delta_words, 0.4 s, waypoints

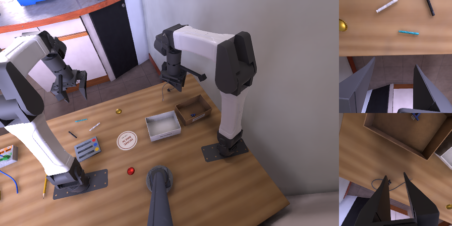R 57 526 480, 0 100 2, -38 2 -92, 31. L -414 521 406, 1 100 0, -98 1 -19, 75. Camera 632, 0 84 54, 100 0 0

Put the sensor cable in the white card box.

R left 30 away 50 tipaway 1 ccw 32 close 3
